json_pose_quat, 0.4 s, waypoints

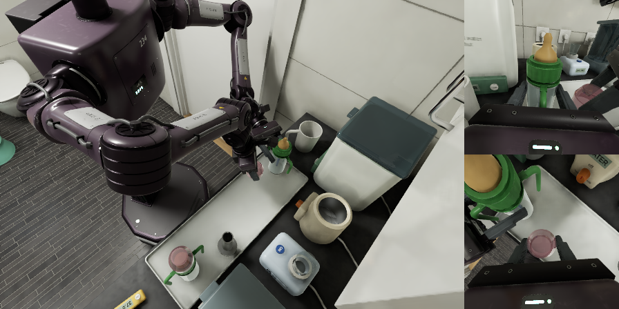R 498 -36 73, 31 11 -94, 32 -95 0, 56. L 565 37 88, 74 -65 -17, -66 -75 0, 57. Base. Camera 540 -462 775, -16 54 -83, 95 31 2
{"right": {"position": [0.498, -0.036, 0.073], "rotation": [0.028, -0.973, -0.160, -0.166], "gripper": 0.056}, "left": {"position": [0.565, 0.037, 0.088], "rotation": [0.228, 0.717, -0.270, 0.601], "gripper": 0.057}, "base": [0.000, 0.000, 0.000]}

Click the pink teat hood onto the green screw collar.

{"right": {"position": [0.513, -0.021, 0.205], "rotation": [0.029, -0.969, -0.183, -0.163], "gripper": 0.048}, "left": {"rotation": [0.228, 0.717, -0.269, 0.601], "gripper": 0.050}}
